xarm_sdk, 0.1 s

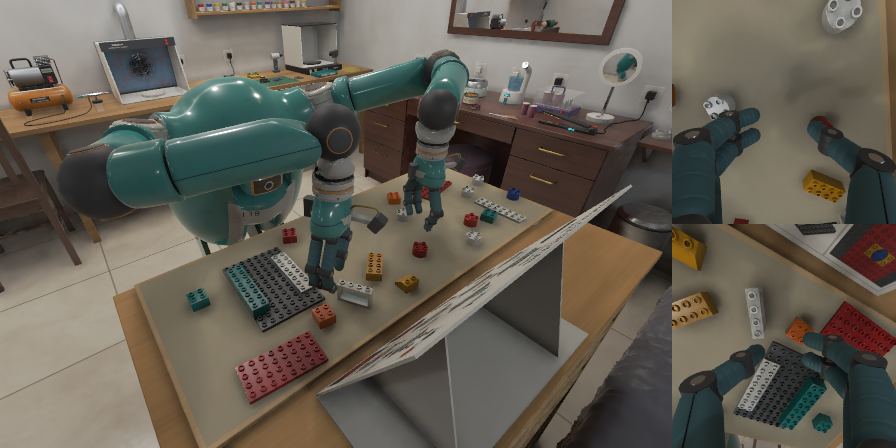R 540 -78 949, 1 -5 -100, 48 -87 5, 37, tips 0 -28 146, 12 27 147, -12 26 147. L 492 204 920, -3 2 -100, 92 -38 -4, 47, tips 0 32 145, 12 -32 146, -12 -32 146. Base. Camera 886 -332 1334, -66 50 -56, 62 79 -2
right.set_servo_cartesian([540.0, -78.1, 948.6, 177.3, 0.6, 28.9])
right.set_gripper_position(253)
right.move_thumb(0.0, -27.9, 145.6)
right.move_index(11.5, 26.9, 146.9)
right.move_middle(-11.5, 26.4, 146.7)
left.set_servo_cartesian([492.3, 204.4, 920.2, -177.7, -0.4, 67.5])
left.set_gripper_position(317)
left.move_thumb(0.0, 32.4, 144.9)
left.move_index(11.5, -31.8, 146.4)
left.move_middle(-11.5, -31.8, 146.3)
base.move(0.0, 0.0, 0.0)

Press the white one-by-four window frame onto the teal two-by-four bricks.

right.set_servo_cartesian([548.7, -42.6, 933.4, 177.4, 0.3, 28.9])
right.set_gripper_position(255)
right.move_thumb(0.0, -28.4, 145.8)
right.move_index(11.5, 26.6, 146.9)
right.move_middle(-11.5, 26.8, 146.8)
left.set_servo_cartesian([511.7, 269.4, 920.1, -177.7, -0.4, 79.0])
left.set_gripper_position(319)
left.move_thumb(0.0, 32.5, 144.8)
left.move_index(11.5, -32.0, 146.3)
left.move_middle(-11.5, -31.9, 146.3)
base.move(-0.1, 0.2, 0.0)
